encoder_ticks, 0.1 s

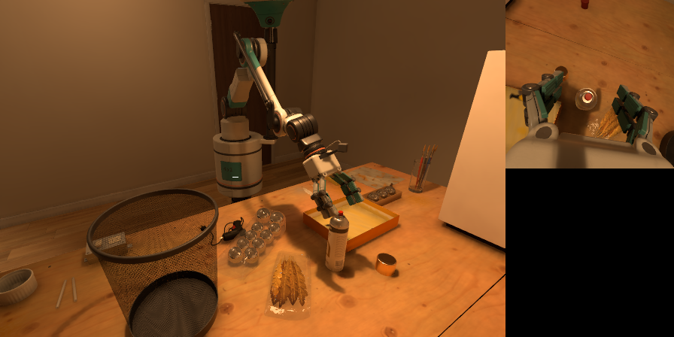R joints -36 51 126 13 51 160, 732 566 214, 41 52 -75, 78 -62 0, 101. Torso joints 143. Camera 1367 499 578, -89 -26 -38, -27 96 -3
1638,2631,3478,2200,2624,3866,101,143

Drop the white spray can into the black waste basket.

1638,2671,3519,2200,2624,3866,102,143
